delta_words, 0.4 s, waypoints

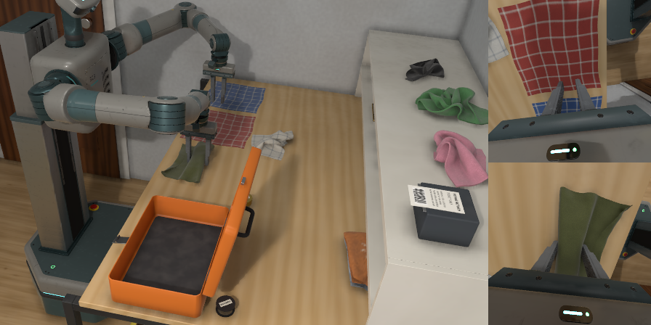R -109 1051 1509, 0 100 0, -98 0 18, 59. L -52 976 1872, 0 100 0, -98 0 19, 30. Base. Camera 1068, 4 57 82, 100 -6 0

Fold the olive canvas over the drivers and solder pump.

R right 0 tipaway 0 close 6 L right 0 B500500500
